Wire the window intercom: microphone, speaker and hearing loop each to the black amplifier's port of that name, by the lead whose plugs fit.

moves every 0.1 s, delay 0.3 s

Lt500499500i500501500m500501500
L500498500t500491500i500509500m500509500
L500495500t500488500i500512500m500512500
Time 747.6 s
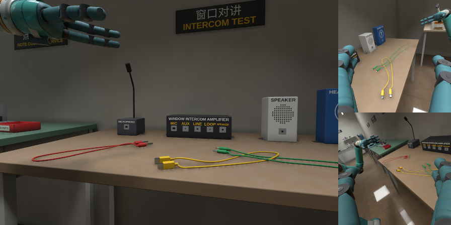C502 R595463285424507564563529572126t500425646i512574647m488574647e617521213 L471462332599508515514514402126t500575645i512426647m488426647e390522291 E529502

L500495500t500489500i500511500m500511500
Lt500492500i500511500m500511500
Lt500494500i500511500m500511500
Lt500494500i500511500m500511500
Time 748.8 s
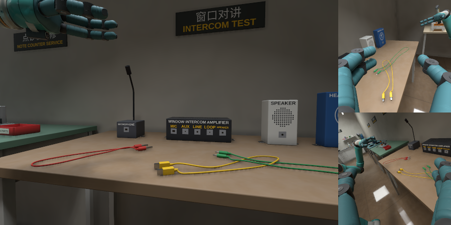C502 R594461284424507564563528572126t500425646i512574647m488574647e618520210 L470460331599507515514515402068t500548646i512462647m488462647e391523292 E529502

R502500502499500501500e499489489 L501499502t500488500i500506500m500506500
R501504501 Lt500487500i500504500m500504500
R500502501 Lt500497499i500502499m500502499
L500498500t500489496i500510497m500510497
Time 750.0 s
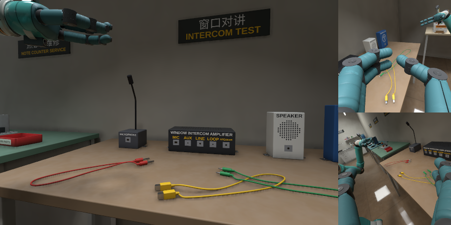C502 R594465284424507564563529572126t500425646i512574647m488574647e618518203 L470463330599507515514514402006t500512642i512488644m488488644e393525292 E529502

B562504543
B559504542
B554504539
B546503533
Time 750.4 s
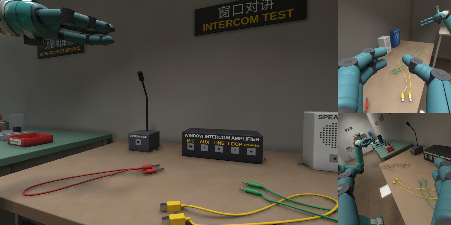C502 R594465284424507564563529572126t500425646i512574647m488574647e616518196 L470464330598508515514514402026t500522645i512479647m488479647e393525289 E529502

B536502526
B522501516
B509501507
hold
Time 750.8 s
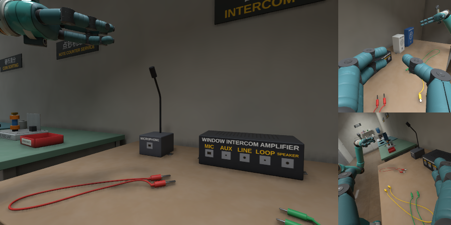C502 R594465284423507564563529572126t500425646i512574647m488574647e617517198 L470464330599508515514513402026t500522645i512479647m488479647e393525289 E529502

hold
hold
hold
hold
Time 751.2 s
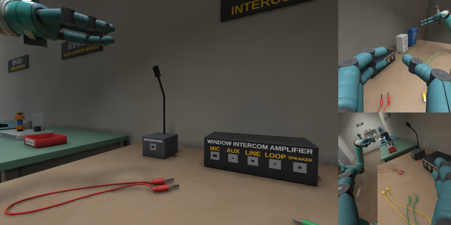C502 R594465284423507564563529572126t500425646i512574647m488574647e618518202 L470464330599508515514514402026t500522645i512479647m488479647e393525291 E529502

hold
hold
hold
L502500500499500499500
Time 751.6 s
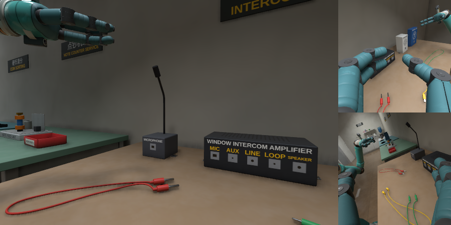C502 R594465284424507564563529572126t500425646i512574647m488574647e618518201 L470464330599508515514514402026t500522645i512479647m488479647e393525291 E529502

L504498499498501499500
L507497497497503498500
L510496496496504496500e501499502
L513495495494504495500e500499502
L516494494492505495500e501498503
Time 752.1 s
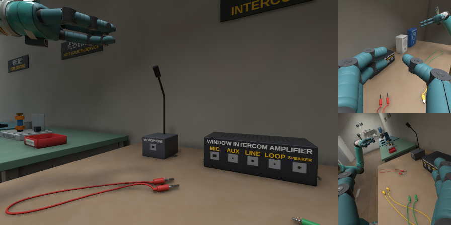C502 R594465284424507564563529572126t500425646i512574647m488574647e618518202 L471463330599507515514512402026t500522645i512479647m488479647e393525291 E529502

L518493493491506494500e503498505
L520493492489506493500e503498505
L522493491487507493500e504499506
L524491489485509492500e505497507
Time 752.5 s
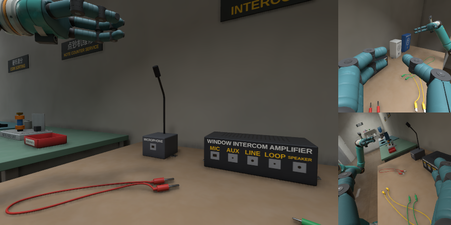C502 R594465284424507564563529572126t500425646i512574647m488574647e618517202 L477461328600502508508503400026t500522645i512479647m488479647e394524292 E529502

L525491489483509492500e505497506
L525491489481510492500e505497507
L525491488479511492500e505497507
L526493489476511492500e505497507
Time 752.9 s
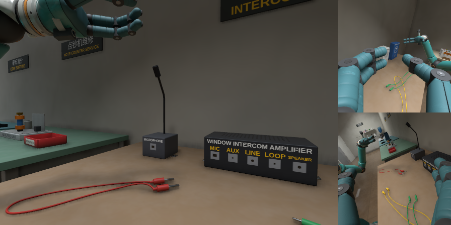C502 R594465284424507564563529572126t500425646i512574647m488574647e618517202 L486457323600492497496484401026t500522645i512479647m488479647e395523295 E529502

L527494490473511493500e505497508
L527496492471511494500e506497508
L527498494470511495500e506496508
L527501495467511495500e505495508
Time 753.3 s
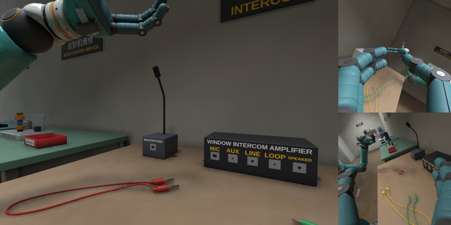C502 R594465284424507564563529572126t500425646i512574647m488574647e618518201 L497454318597478487478455413026t500522645i512479647m488479647e398522298 E529502

L527505498464511497500
L528509501463510498500
L528515503461509499500
L528523505460507501500
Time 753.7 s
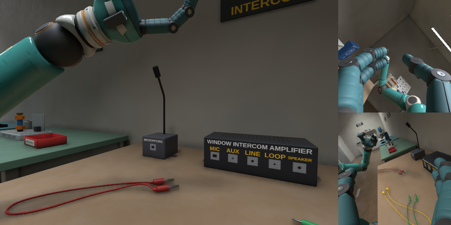C502 R594465284424507564563529572126t500425646i512574647m488574647e618518202 L509452315592463485461425447026t500522645i512479647m488479647e400520302 E529502

L528530507458506503500
L527538509457504504500
L525546509457502506500
L522554509456500508500e503491508
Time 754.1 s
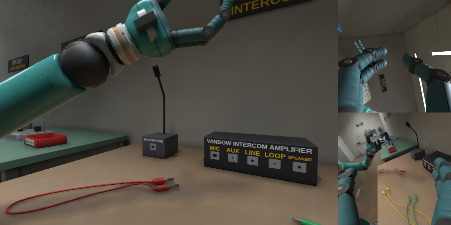C502 R594465284424507564563529572126t500425646i512574647m488574647e618517202 L520457316590456494456410495026t500522645i512479647m488479647e403518305 E529502

L519561507454498509500e504489509
L516565504452497509500e507488511
L514565499448497508500e512487514
L514559494445496507500e518486518
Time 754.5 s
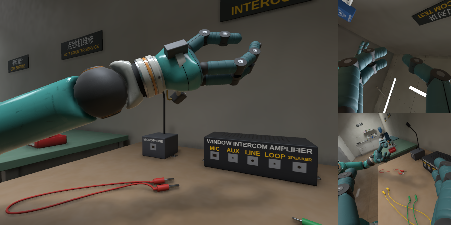C502 R594465284424507564563529572126t500425646i512574647m488574647e618517202 L532478320593469519464428559026t500522645i512479647m488479647e405516308 E529502

L515548489446496506500e523483520
L516535485449496504500e526480521
L516525482451495503500e528478521
L515519480453494504500e530477519
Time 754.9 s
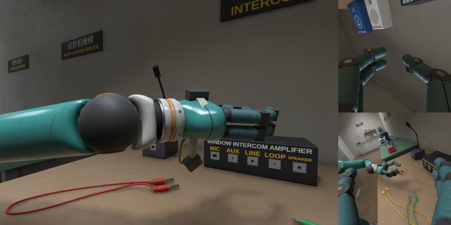C502 R594465284424507564563529572126t500425646i512574647m488574647e618518202 L539506321594502535465486593026t500522645i512479647m488479647e411512314 E529502

L513515478456492505500e530475518
L510514477459491507500e530472516
L506513476461489509500e529471514
L502512477464486511500e528470512
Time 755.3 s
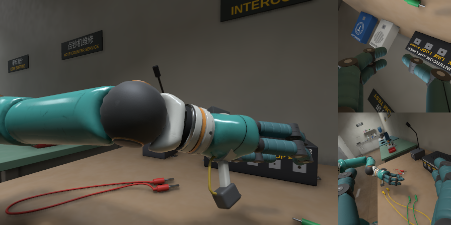C502 R594465284424507564563529572126t500425646i512574647m488574647e618517202 L545519313590532530457549576026t500522645i512479647m488479647e422504322 E529502

L497513478467484512500e527469509
L493512480470482513500e525468507
L489510483473480515500e524467506
L485509485476479515500e521467504
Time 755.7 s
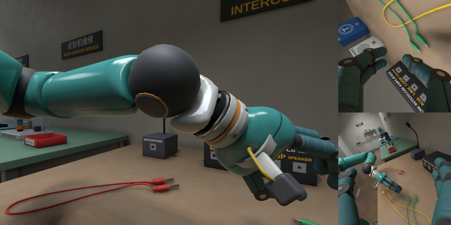C502 R594465284424507564563529572126t500425646i512574647m488574647e618517202 L547526303580557519440574529026t500522645i512479647m488479647e435492328 E529502

L482508487480478515500e520468501
L480505489484477516500e521468499
L479503492486476516500e519469498
L478502494489476515500e516470497
